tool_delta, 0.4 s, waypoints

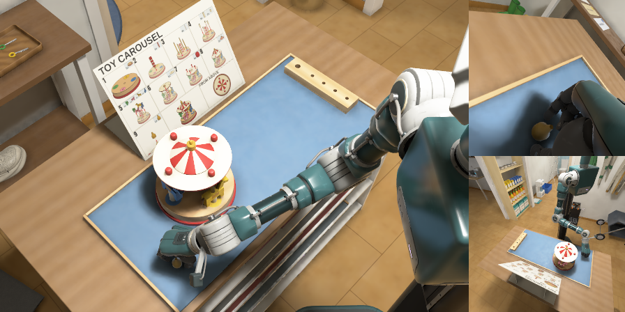R -134 1165 480, -3 100 1, -96 -3 29, 22, tips 15 21 124, 15 73 125, 6 43 74, -10 40 66, -21 39 60. Base. Camera 1193, 1 83 56, 100 -1 0

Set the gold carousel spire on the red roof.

R500500500500500499494t500504500i500496500m500500500r500500500l500500500 B500500500
